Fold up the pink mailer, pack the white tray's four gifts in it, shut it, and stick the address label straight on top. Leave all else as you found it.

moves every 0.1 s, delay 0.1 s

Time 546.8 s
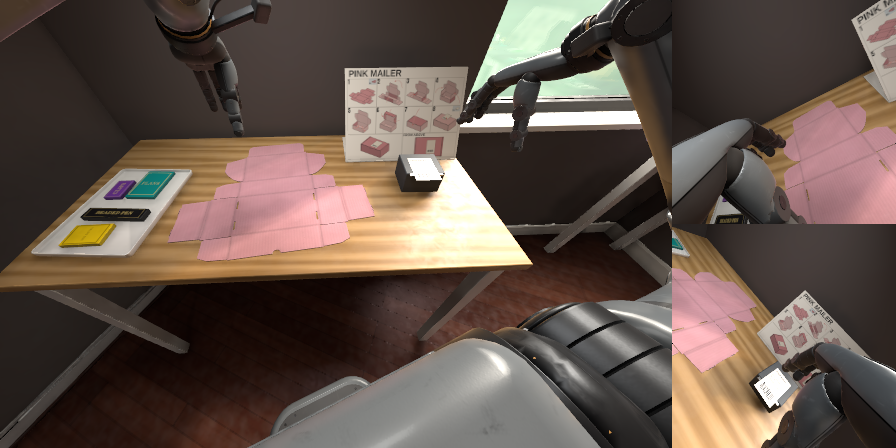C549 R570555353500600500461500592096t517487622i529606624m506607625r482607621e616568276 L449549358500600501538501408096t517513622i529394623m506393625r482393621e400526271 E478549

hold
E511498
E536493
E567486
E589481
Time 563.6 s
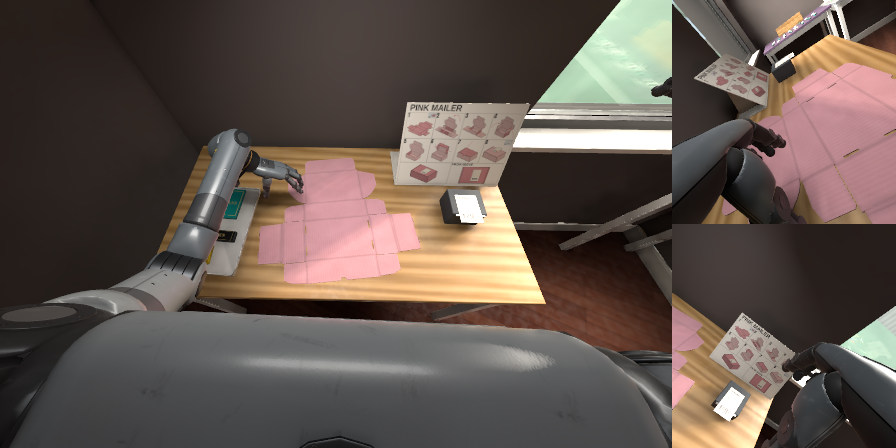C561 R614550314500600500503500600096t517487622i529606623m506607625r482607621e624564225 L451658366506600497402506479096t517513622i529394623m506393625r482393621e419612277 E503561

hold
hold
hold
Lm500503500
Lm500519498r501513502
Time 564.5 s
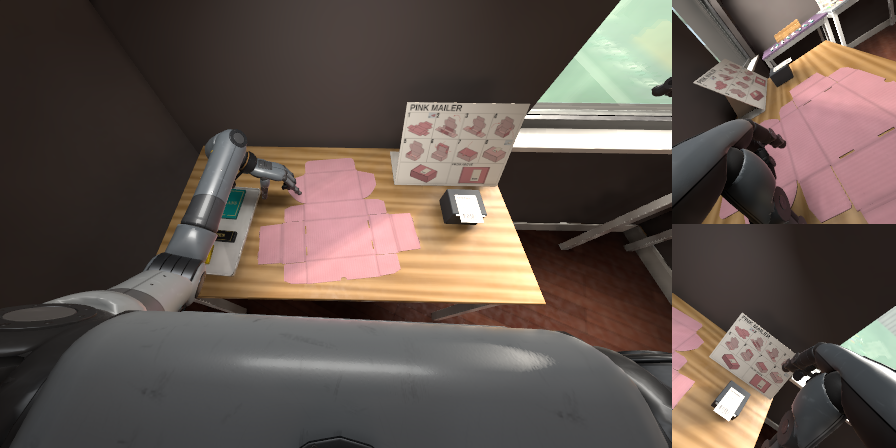C561 R614550314500600500503500600096t517487622i529606623m506607625r482607621e624564225 L451658365508600496402507481074t517513622i529395624m506449596r487449602e419612277 E503561

Lr500505480
Lr500501493
Lm500500499r500500495
Rm500497500
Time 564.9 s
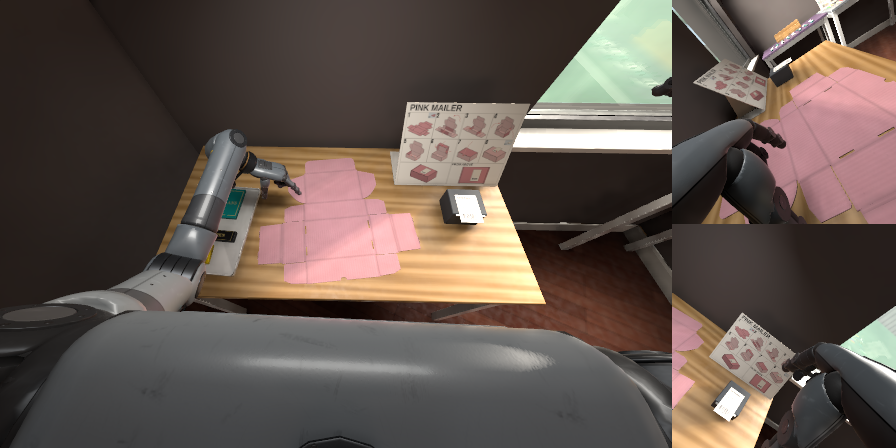C561 R614550314500600500503500600096t517487622i529606623m506607625r482607621e624563225 L451658365508600496402507481071t517513622i529395624m506457575r487460571e419612277 E503561

Rm500480498r501487501
Rm500453484r503461495
Ri500499500m500445461r505440469
Rm500462456r503451452
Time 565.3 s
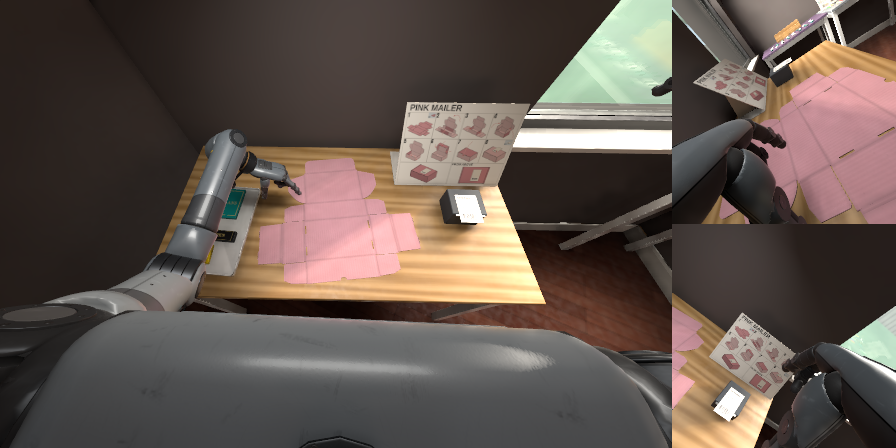C561 R614550314500600500503500600084t517487622i529606624m506569615r485576619e624564225 L451658365508600496402507481071t517513622i529395623m506456575r487460567e419612277 E503561

Rm500486469r501477455
hold
hold
R488514519500495500500t500501500i499496501r500500497 L500501500t500499500i500503501
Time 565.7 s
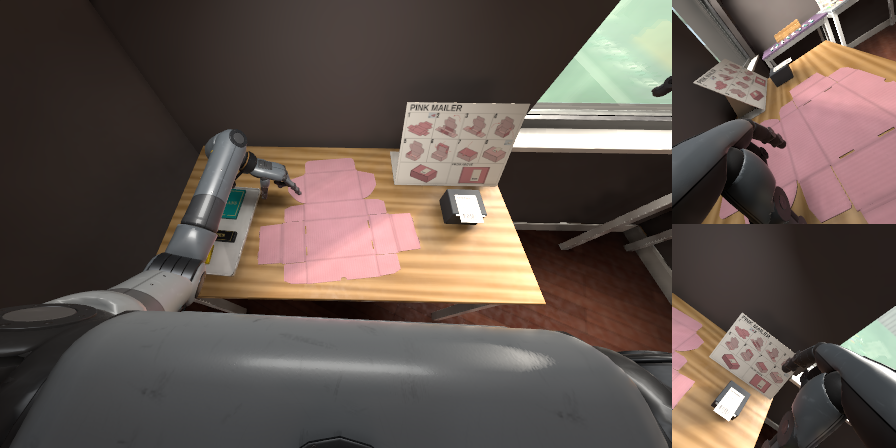C561 R614550314500600500503500600071t517487622i529605624m506544576r487540568e624564225 L451658365508600496402507481071t517513622i529395623m506456575r487460567e419612277 E503561

R476529539500490500500i499495502 L500503500t500494502i499512502
R471536547501487499500t500507502i499491503m500500499 L500505501t500488502i499516499
R470537546501486499500t500504502i500499501 L500506501t500486501i499513496
R468537542501486500500 L500505500t500490499i499510490
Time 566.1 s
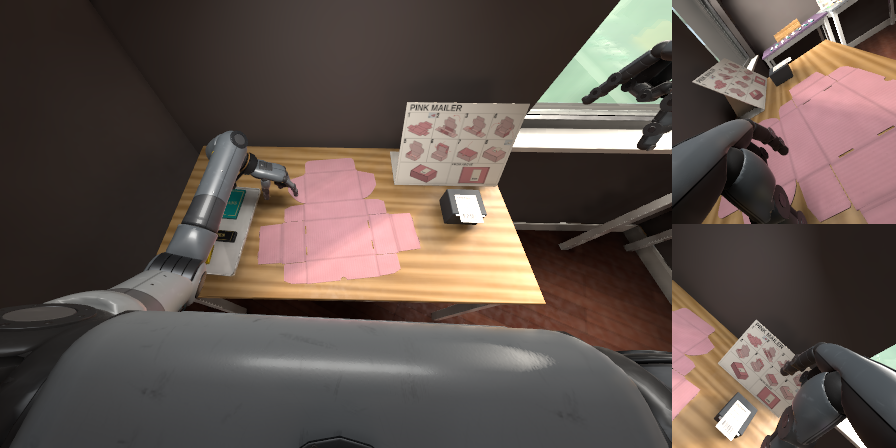C561 R605562329501600499489501599064t517491623i528598626m506544575r487540566e625559228 L451660365508600496402507481054t517504624i528410624m506456575r487460567e419612277 E503561

R468537538502487500500e501472515 L500503499t500492494i500505493
R473531529502489500500e499470515 L500502499t500490488i500504493
R478524521502491500500m500500501 L500503500t500496493i500503495
R480521518502492501500 Lt500497494
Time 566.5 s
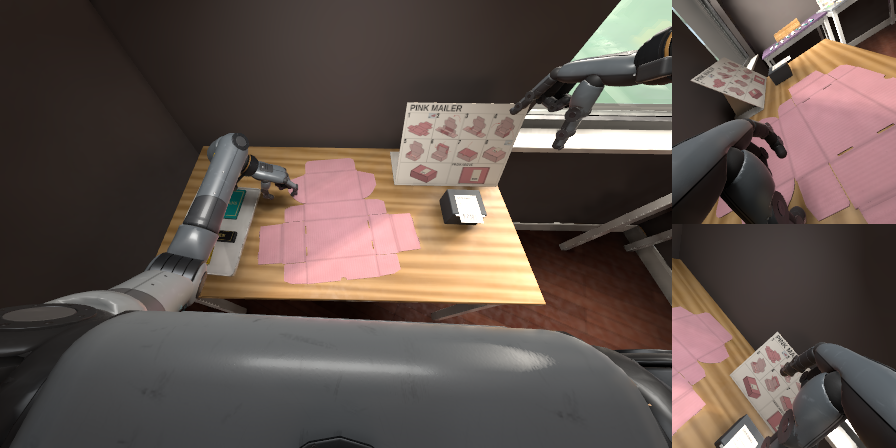C561 R593576343501600500471501596063t517492623i528599626m506544574r487540566e625547235 L451661365508600496402507481036t517490616i527419614m506456575r487460567e420612277 E503561

R482521517502492501500e497485516 L500502500t500499500i500502499
R480525518501491500500e501513522 L500502500t500493500i499506499m500500497r500499498
R475529519501490500500 L500503500t500499500i500501500m500500499r500499500
R470532520501488500500 L500503500t500496499i500503499m500500499r500500499
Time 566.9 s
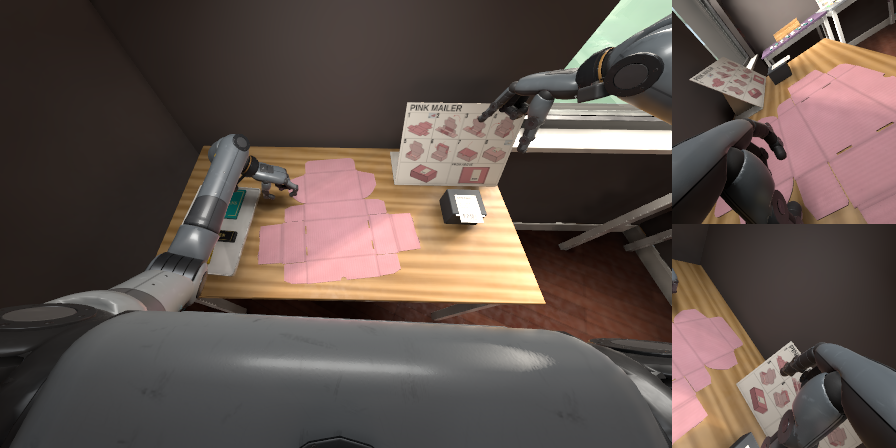C561 R586584350501600501461500592063t517492623i528599626m506544575r487540566e625543243 L451662365508600497402507481032t517487614i527422612m506456574r487460566e420613277 E503561

R465538520501486500500 L500504500t500494498i500505498m500500497r500500497
R460543518501484500500 L500504500
R457546513501484500500 L499504500t500504497i501495501m500500502r500500502
R456546509502484500500 L499504500m500500504
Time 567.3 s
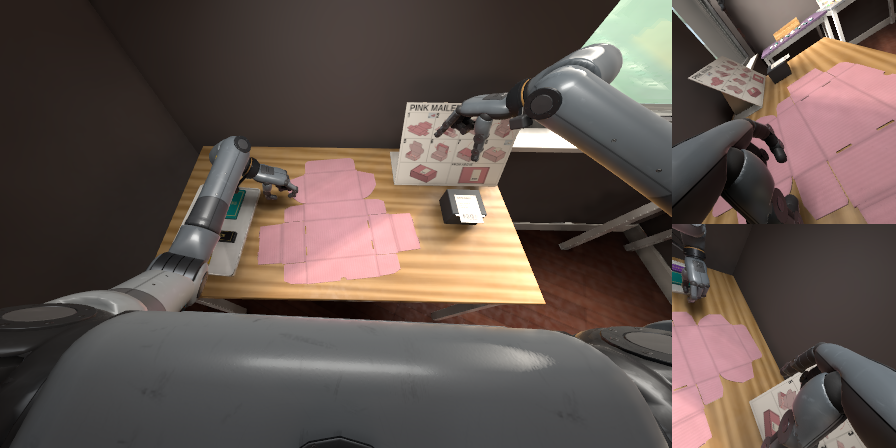C561 R569603359501600502441499581063t517492623i528599626m506544575r487540566e622562257 L451664365508600497402507481022t517481612i526428610m506456571r487460564e420613277 E503561

R456547503502483500500 L500504499
R456546498501483500500 L500504499
R457546493501483500500 L500504500499500501500
R456545489501483500500 L500504500
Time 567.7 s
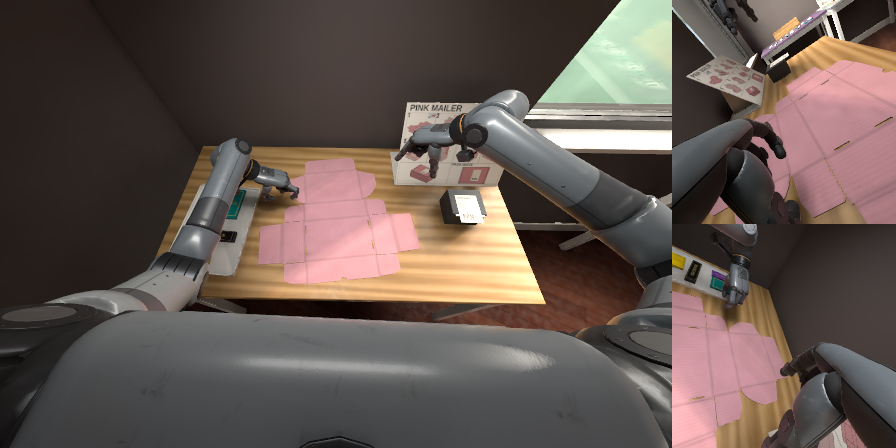C561 R550623360500600503423499563063t517492623i528599626m506544575r487540566e615576267 L451666365508600496402507481032t517487610i527421611m506456575r487460567e420613277 E503561

R457544484501484499500 L500504500500500500500
R457543480501485500500 L500505500
R458542476501485500500 L500504500
R459541472501485500500 L500504500
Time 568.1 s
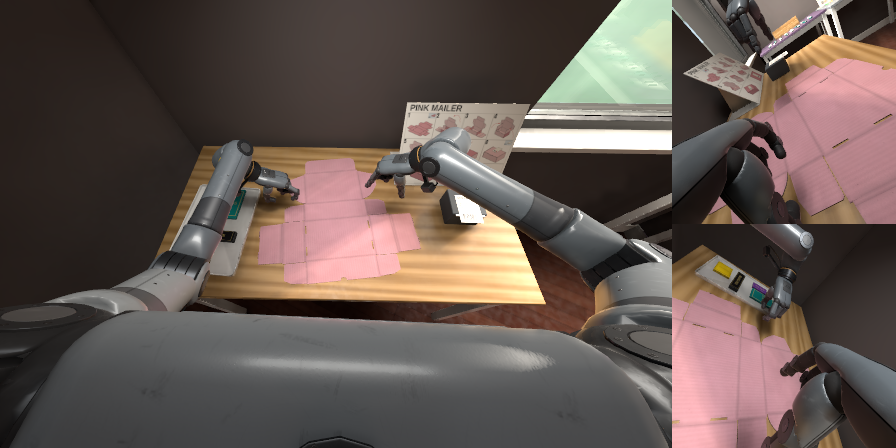C561 R531642353500600504410498543063t517492623i528599626m506544575r487540566e608586271 L451668365508600496402507481033t517487610i527420611m506456575r487460567e421612278 E503561

R460539469501486500500 L500504500
R460539467501486500500 L500504499
R461537465501486500500 L500504499
R466533466500488500500 L500504500
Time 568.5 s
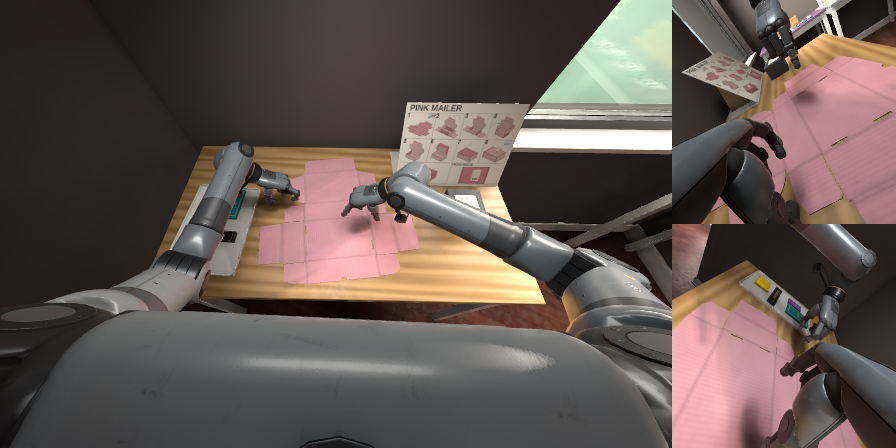C561 R516657341499600505403498525063t517492623i528599626m506544575r487540566e600596271 L451670365508600496402507481033t517487610i527420611m506456575r487460567e421612278 E503561

R480519479500493500500 L500502500
hold
hold
R501500500
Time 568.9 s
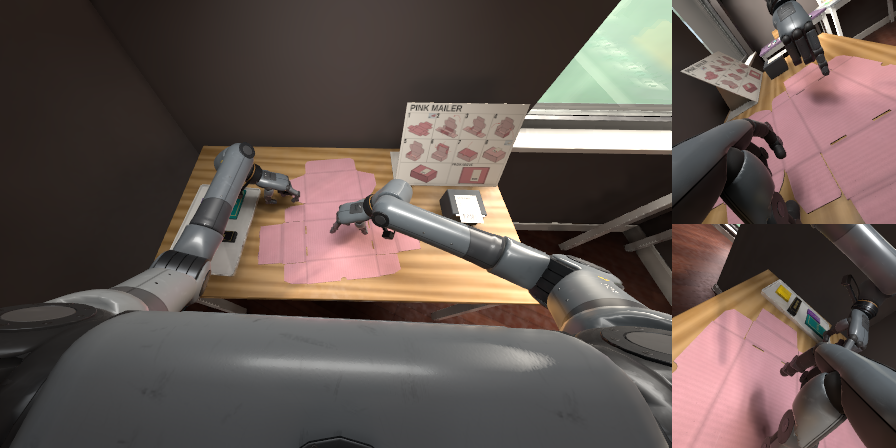C561 R507666332499600505401498514063t517492623i528599626m506544575r487540566e596600271 L451671365508600496402507481033t517487610i527420611m506456575r487460567e421612278 E503561

hold
R500504500 L500504500
R501522499 L501519502
R502539497 L502533503
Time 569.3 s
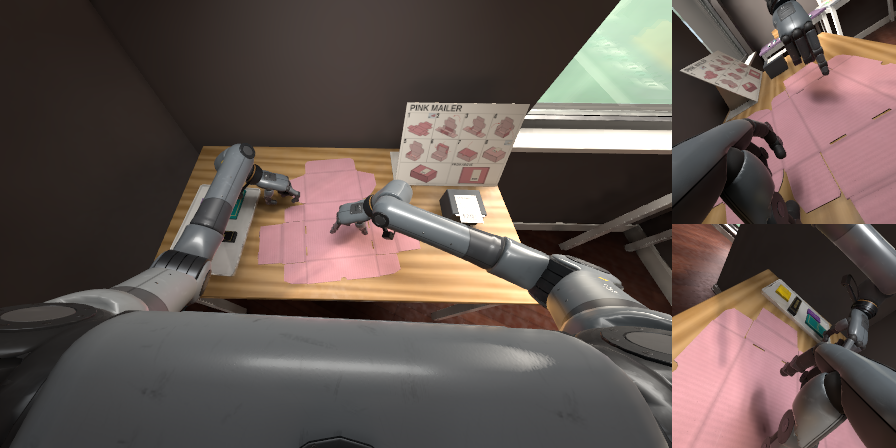C561 R507668333499600505401498514063t517492623i528599626m506544575r487540566e596601271 L451672365508600496402507481033t517487610i527420611m506456575r487460567e421612278 E503561

R502538498 L502533503
R501529499 L501525502
R500520499 L500515501
R500515499 L500509499
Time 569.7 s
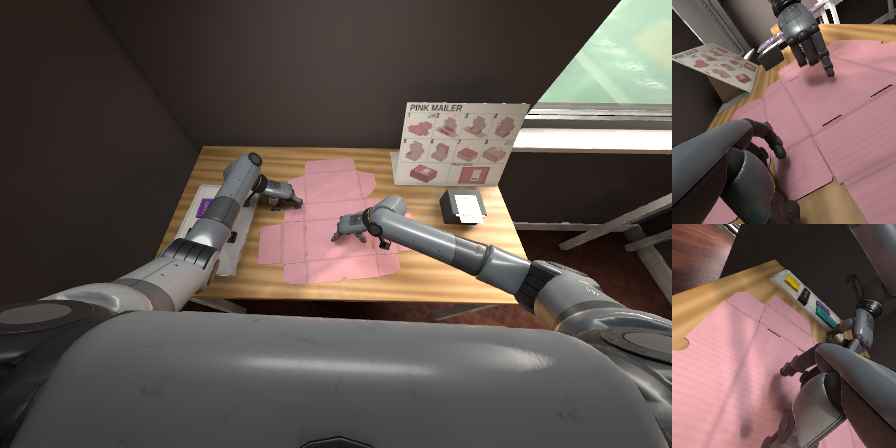C561 R507683331499600505401498514063t517492623i528599626m506544575r487540566e592605269 L451685366508600496402507481033t517487610i527420611m506456575r487460567e425610283 E503561

R500512499 L500506499
R500511499 L500506500
R501511499 L500504501
Rt500502501i500503499
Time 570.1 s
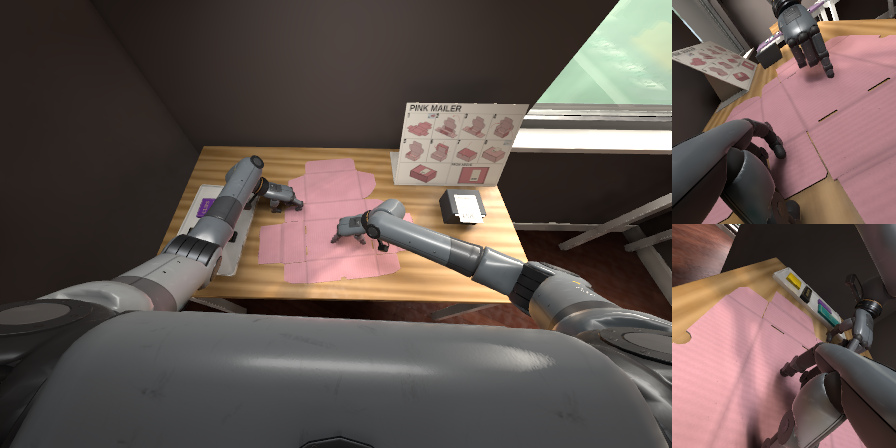C561 R507686333498600506401497514065t517490623i528598626m506544575r487540566e590606271 L451688367508600496402507481033t517487610i527420611m506456575r487460567e426610286 E503561

Rt500503501i500504498
hold
Rt500506502i500499500m500500499
Rt500512503i499493501m500500497r500500497
Rt500516504i499489502 L500501502
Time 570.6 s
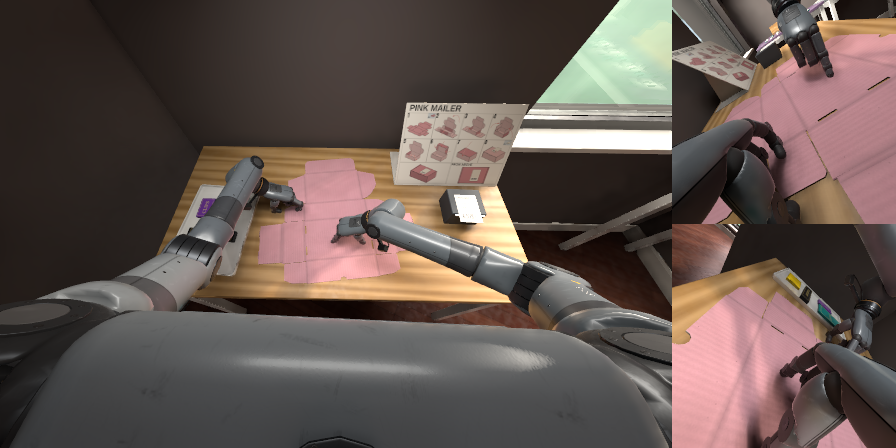C561 R507685333498600506401497514064t516490623i528597626m506544575r487540566e590606271 L451688366508600496402507481033t517487610i527420611m506456575r487460567e427610286 E503561

Rt500515503m500500497r500500497 L500502503
Rt501514503i500492501m500500497r500500497
Rm500500497r500500497
hold
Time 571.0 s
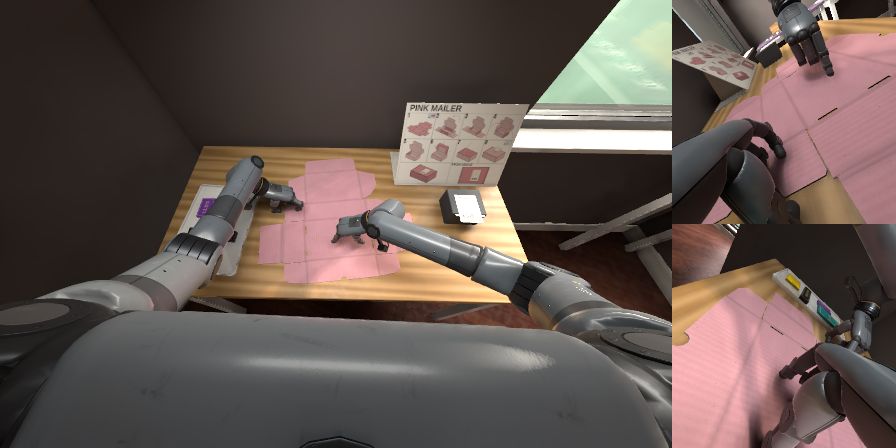C561 R506685333497600506401496514060t516493623i528594627m506544571r487540562e590606270 L451688367508600496402507481033t517487610i527420611m506456575r487460567e427609286 E503561

Rt501511503m500500497r500500497
R504512499i500494501m500500497
R504514499t501511503i500495501m500500497r500501498
R505515499m500500497r500501498
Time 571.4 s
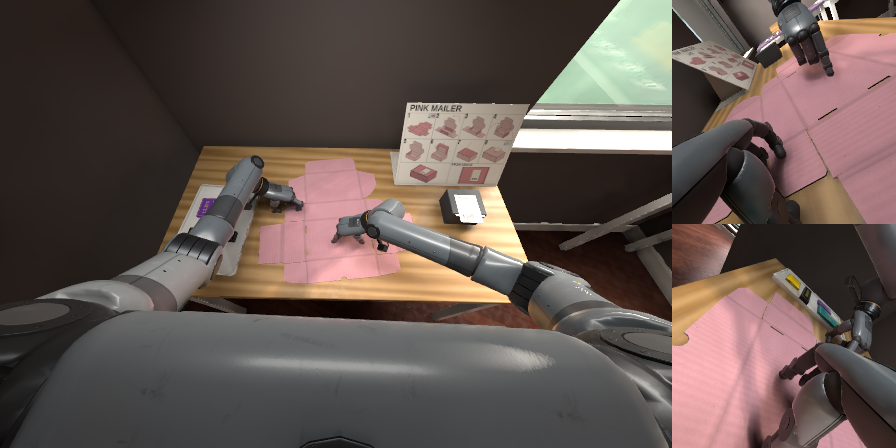C561 R506685333498600506401497514061t516492623i528594627m506544567r487540559e590606271 L451688367508600496402507481033t517487610i527420611m506456575r487460567e427609286 E503561

R505515499t501512503i500494501m500500497
R504516499m500501498r500501499
hold
hold
L500503502
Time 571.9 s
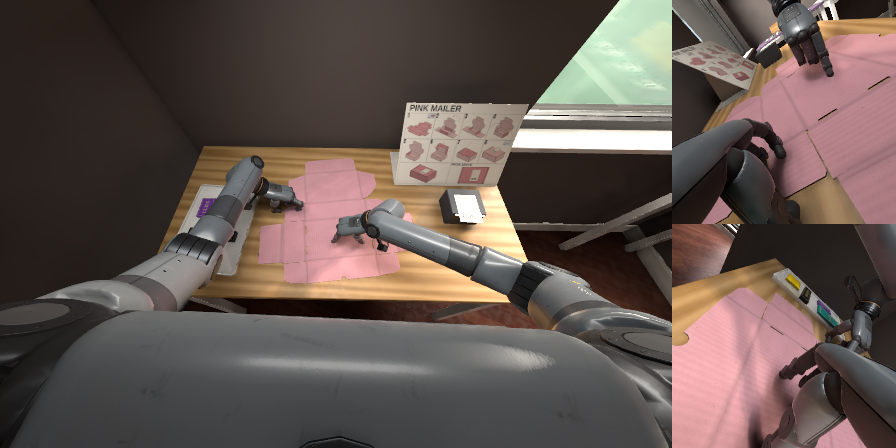C561 R506685333497600506401497514061t516492623i528594627m506545564r487542557e590606271 L451688367508600496402507481033t517487610i527420611m506456575r487460567e427609287 E503561

hold
L500503503
R505516499
hold
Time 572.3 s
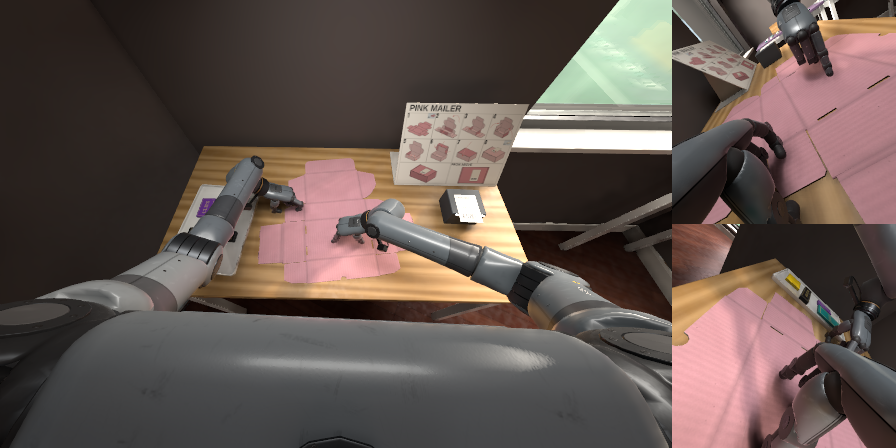C561 R506685333497600506401497514061t516492623i528594627m506545564r487542557e590606271 L451688367508600496402507481033t517487610i527420611m506456575r487460567e427609287 E503561

hold
L504502502
L509503503t499500501
L512503503
L511501503
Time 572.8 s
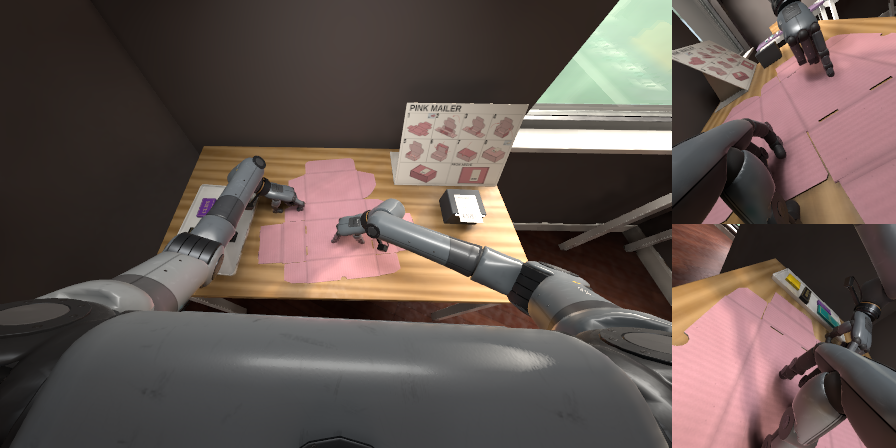C561 R506685333497600506401497514061t516492623i528594627m506545564r487542557e590606271 L452688367508600496402507481033t518488610i527420611m506456575r487460567e428609287 E503561

L508493503
L507484503
L508479504
L511478504t500497499
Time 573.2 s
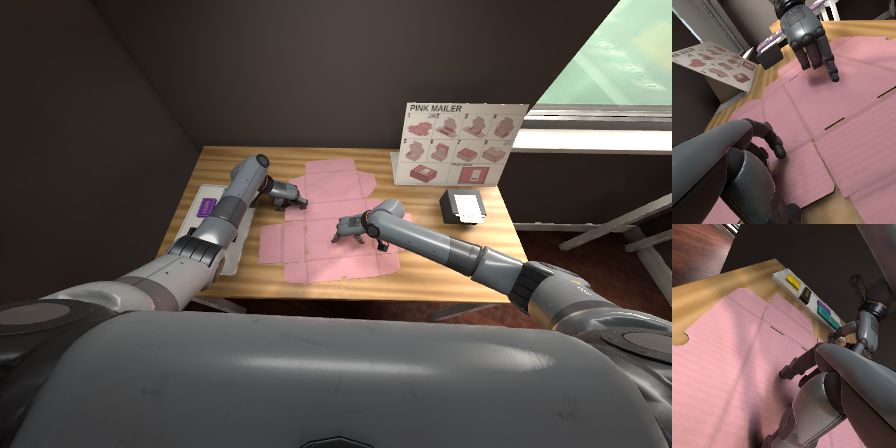C561 R506685333497600506401497514061t516492623i528594627m506545564r487542557e590606271 L456686367507600496402506481035t517490611i527420611m506456575r487460567e428610285 E503561

R505516499 L515480505t500496498
L518482505
L522485505t500496498
L525489505t499496498
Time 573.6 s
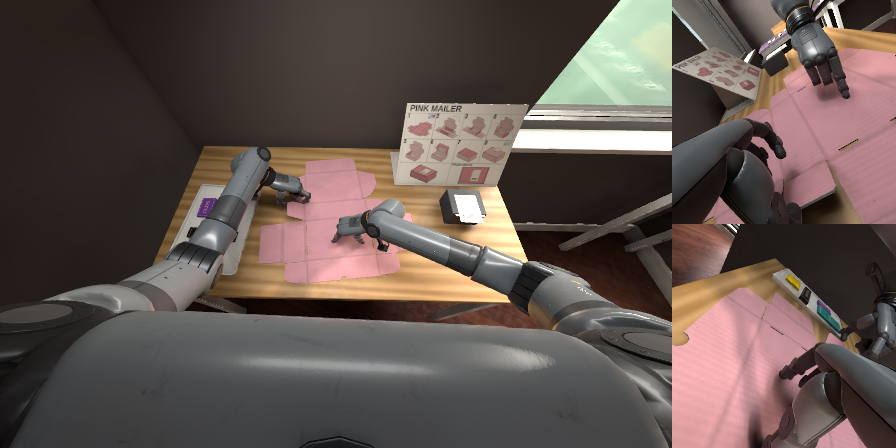C561 R507685333497600506401497514061t516492623i528594627m506545564r487542557e590606271 L460675368507600496402506480034t518489611i527420611m506456575r487460567e427612283 E503561

L526493505
L526498505t499498500
R505517499 L525502506t499499501
L525506505
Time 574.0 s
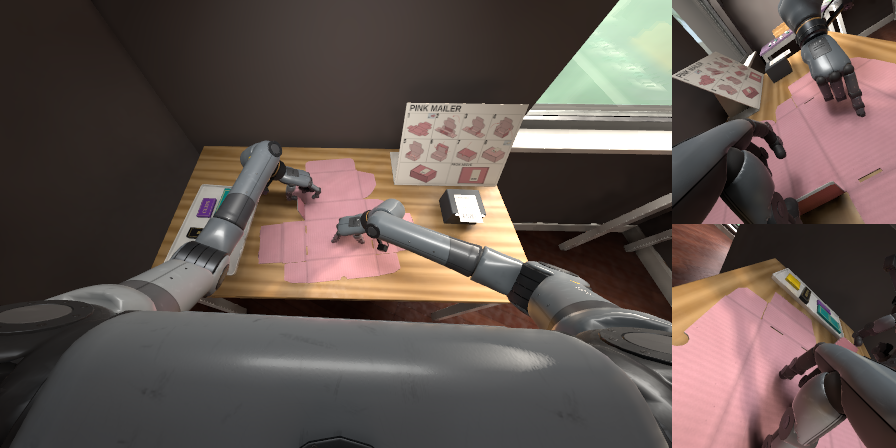C561 R506685333497600506401497515061t516492623i528594627m506545564r487542557e590606271 L469670369507600496402506481031t518485608i527420611m506456575r487460567e430612284 E503561

L523511505t498501502
R505517499 L521515505e506496508
L519520504t498504503e505495508
L515523504t498506503e505495509
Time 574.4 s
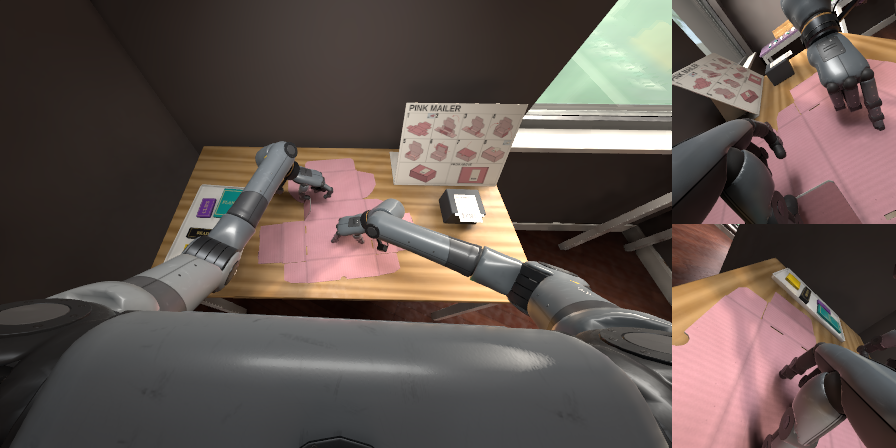C561 R506685333498600506401497515061t515492623i528594627m506545564r487542557e589606272 L480672370507600496402506481027t518482608i527420611m506456575r487460567e434611287 E503561

R504517499 L511525503t498508503e505495509
L508527503t498510503
L505529503t497513503
L502527503t497515502
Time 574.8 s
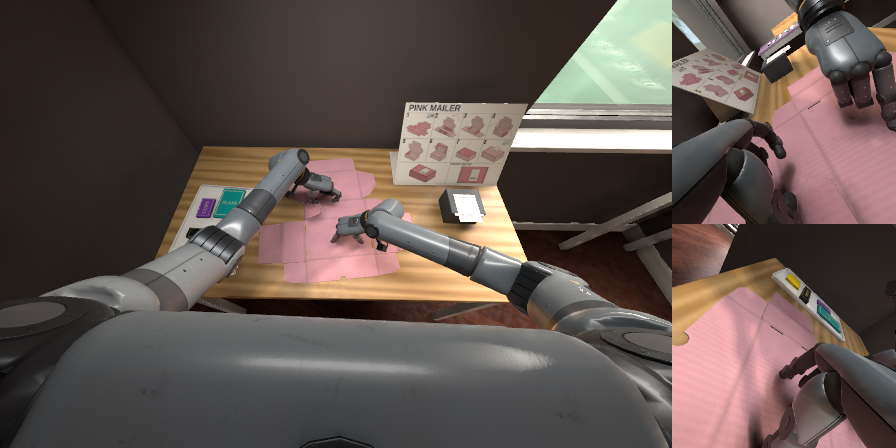C561 R506685333498600506401497514061t515492623i528594627m506545564r487542557e589606271 L487680371508600496402507481025t518479609i527420611m506456575r487460567e438608290 E503561

L504515503t499507500
R505517499 L502505502t500503500
L495490502t500500501
L488474501t501498500e474509488
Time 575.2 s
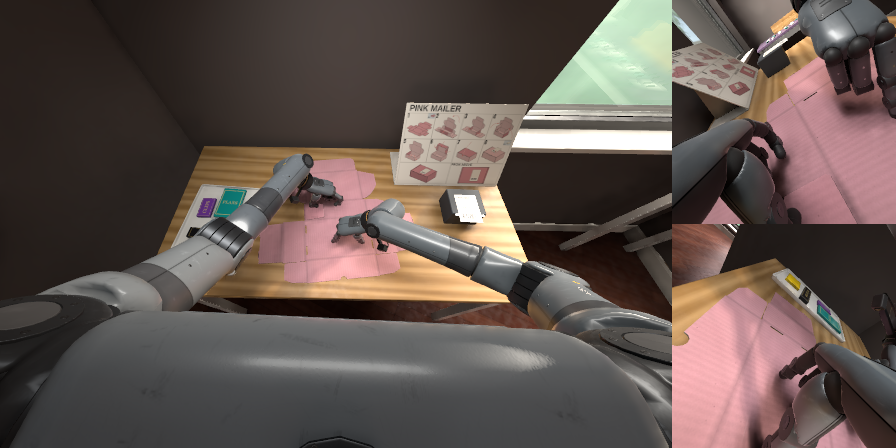C561 R506685334497600506401497515061t516492623i528594627m506545564r487542557e589606272 L488685371507600496402506481039t515494611i527420611m506456575r487460567e442606293 E503561

L482465501t501497500e469507488
L477466499498501500500t501496499
R504516499 L474469499494503501500t501496499
L471471499490504501500
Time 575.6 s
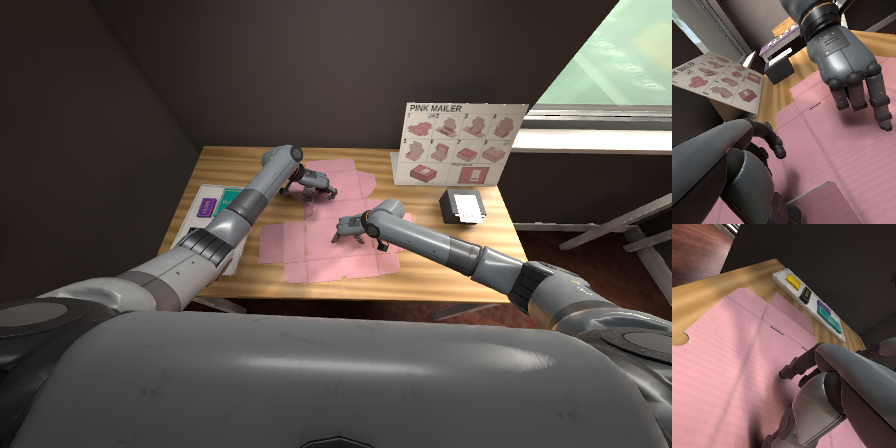C561 R506685333497600506401497514061t516492623i528594627m506545564r487542557e590606271 L481672370507600496402506481036t517491611i527420611m506456575r487460567e431609288 E503561

L469473498487506502500t500498500
L470475497486507503500t500499500
L481484499489504502500
hold
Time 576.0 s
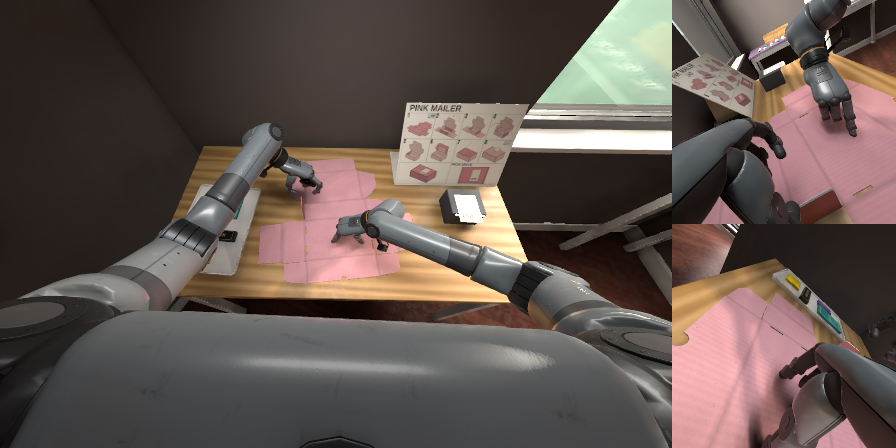C561 R506685333497600506401497514061t516492623i528594627m506545564r487542557e590606271 L469660367503598480401501488033t517488610i527420611m506456575r487460567e425604292 E503561

R505516499
hold
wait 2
L500503503
hold
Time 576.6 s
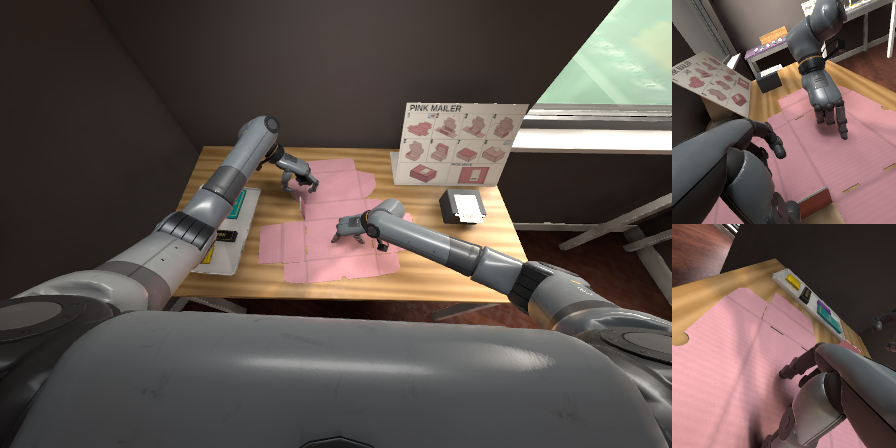C561 R506685333497600506401497514061t516492623i528594627m506545564r487542557e590606271 L467658367502597476401500489033t517488610i527420611m506456575r487460567e425602294 E503561

L501503503
hold
hold
hold
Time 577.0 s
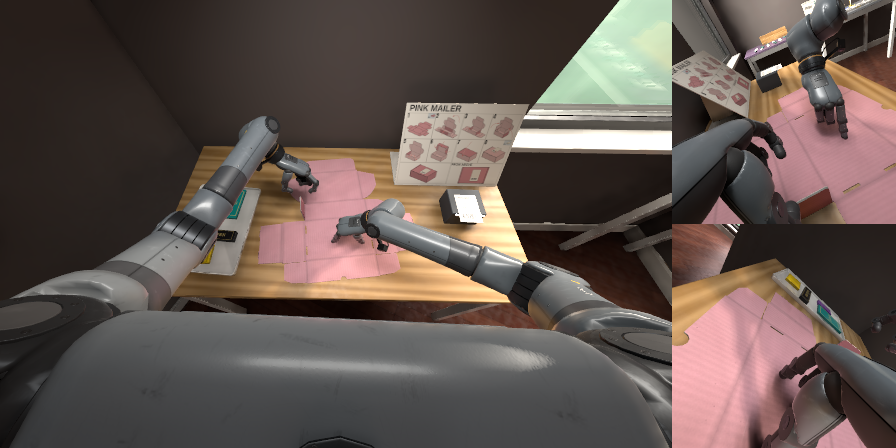C561 R506685333498600506401497514061t516492623i528594627m506545564r487542557e590606271 L467659367502597476401499489033t517488610i527420611m506456575r487460567e425602294 E503561

Lt500500501i500498502m500500501
Lt500504506i500493508m500499511r500501505
Lt500513512i501484512m500488532r500499524
Lt500521510i502479509m500458545r499473549
Lt500518505i501484504m500446536r496445547
Lm500457515r495438525
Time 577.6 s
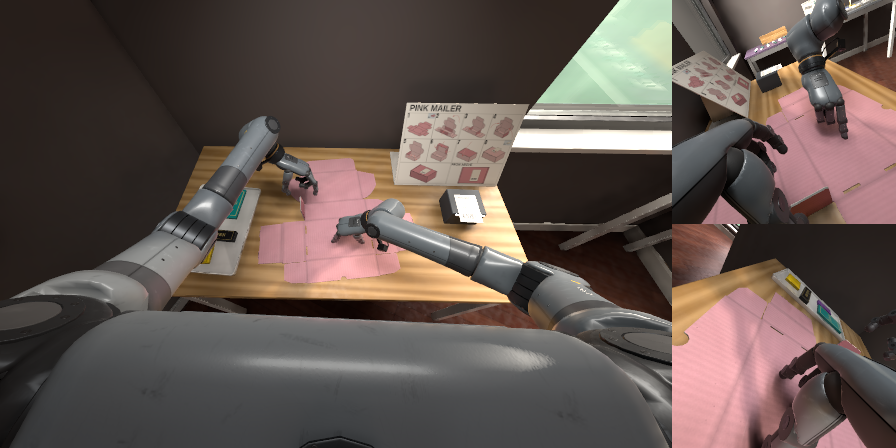C561 R506685333498600506401497514061t516492623i528594627m506545564r487542557e590606271 L467659367502597476401500489062t517501622i528402624m506442610r487457597e425602294 E503561

Lt500505499i500498499m500477500
Lm500488499r498482498
hold
Lr500498499
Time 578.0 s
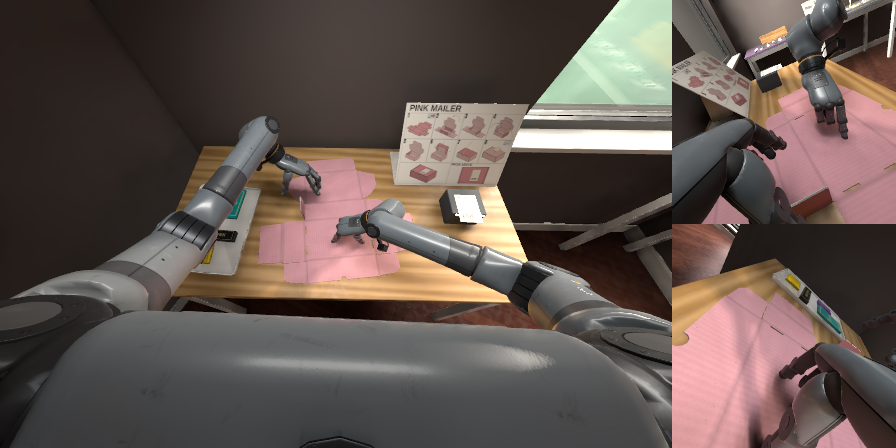C561 R506685333498600506401497514061t516492623i528594627m506545564r487542557e590606271 L467659367502597476401500489096t517512622i529397625m506397624r482395622e425602294 E503561

L499503503500501499500t500496501i500503500m500504500r500505499
L498506502i500503500
L498508502500500498500t500494502i500503500m500504500r500505500
L498510501500499497500t500492501i500499499m500504500r501506500
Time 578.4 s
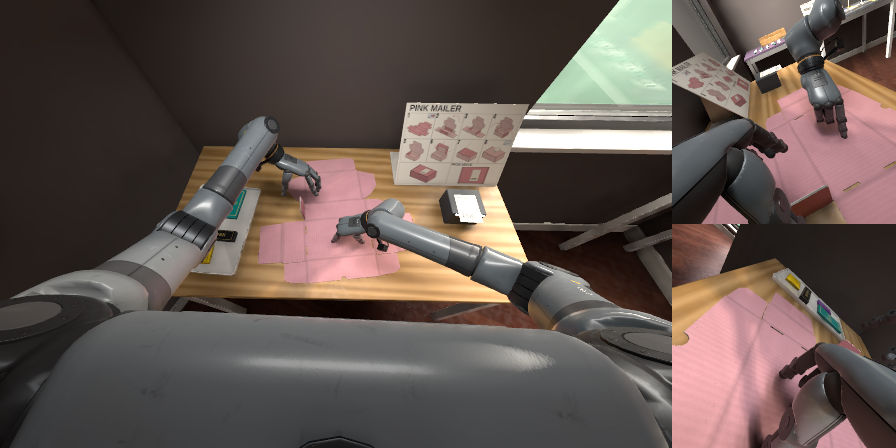C561 R506685333498600506401497514061t516492623i528594627m506545564r487542557e590606271 L467659367503597476401500490093t517510623i528403626m506397625r482398621e425602294 E503561

L498509501500500497500i500497498m500504500
L497509501500500498500i500496498m500504500r500505500
L497509502500500498500t500497500i500496498m500505500r501506500
L497510501500500497500t500496500i500496498m500505500
